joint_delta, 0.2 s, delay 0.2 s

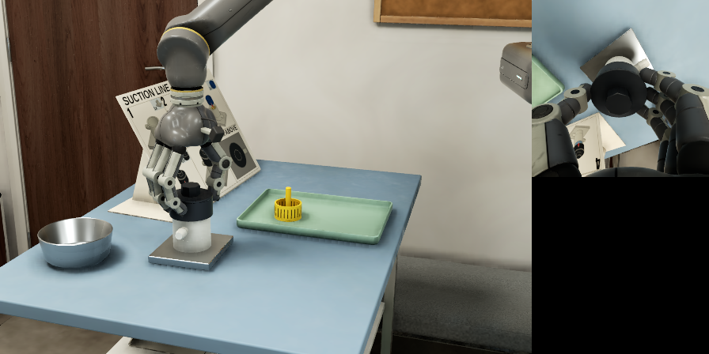R joints -10 66 0 64 -15 59 -48, 748 120 968, 0 0 -100, 75 67 0, 75, tips 0 -52 176, 30 35 178, 0 46 178, -30 36 178. Torso joints 957. Base. Camera 495 1315 1394, 9 -95 -31, -100 -9 1

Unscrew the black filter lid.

R557504604501379508056485t500527495i500486497m500484498r500485497 B500500500
